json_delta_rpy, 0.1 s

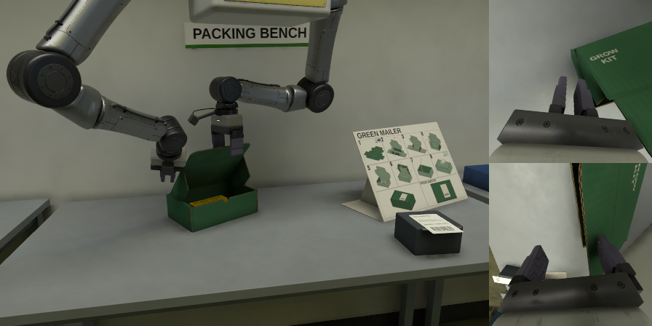R 147 37 1043, 0 0 -100, 98 19 0, 84. L 210 206 971, 60 -5 -80, -26 -96 -14, 16. Base. Camera -803 417 1245, 88 -40 -24, -42 -91 -3

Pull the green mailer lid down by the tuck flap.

{"right": {"position": {"x": -4.2, "y": -0.9, "z": -5.8}}, "left": {"position": {"x": 24.2, "y": -10.9, "z": -5.2}, "rotation": {"roll": 2.5, "pitch": 4.5, "yaw": -7.6}}}
